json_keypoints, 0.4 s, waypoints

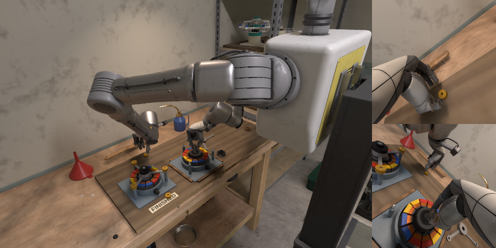R 459 53 118, 1 2 -100, 97 24 1, 0, tips 17 40 133, 18 62 135, 7 49 68, -11 46 60. L 689 196 68, 0 0 -100, -100 0 0, 39, tips 14 -23 134, 25 -78 135, 7 -78 135, -11 -43 72. Base. Camera -173 654 709, 67 -58 -47, -67 -74 -4
{"right": {"points": [458.3, 51.0, 238.2, 449.6, 51.0, 118.1, 469.0, 55.9, 118.3], "thumb": [16.9, 40.3, 133.5], "index": [18.2, 61.7, 135.0], "middle": [7.1, 48.5, 67.5], "ring": [-10.9, 46.3, 59.9]}, "left": {"points": [689.4, 195.5, 188.4, 659.9, 195.7, 68.5, 718.6, 195.4, 68.4], "thumb": [14.1, -23.1, 134.0], "index": [25.4, -77.7, 135.5], "middle": [7.0, -78.4, 135.3], "ring": [-10.8, -43.3, 71.6]}, "base": [0.0, 0.0, 0.000]}

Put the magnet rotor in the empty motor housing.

{"right": {"points": [459.0, 48.8, 233.7, 450.2, 48.7, 113.5, 470.0, 53.7, 113.8], "thumb": [18.4, 67.2, 121.5], "index": [22.7, 34.3, 121.2], "middle": [7.0, 48.0, 67.9], "ring": [-10.8, 46.2, 60.2]}, "left": {"points": [689.1, 195.3, 188.9, 659.6, 195.6, 69.0, 718.4, 195.4, 68.9], "thumb": [13.8, -23.3, 134.0], "index": [25.5, -77.5, 135.3], "middle": [7.1, -77.8, 135.0], "ring": [-10.8, -42.6, 71.3]}, "base": [0.1, -0.1, 0.000]}
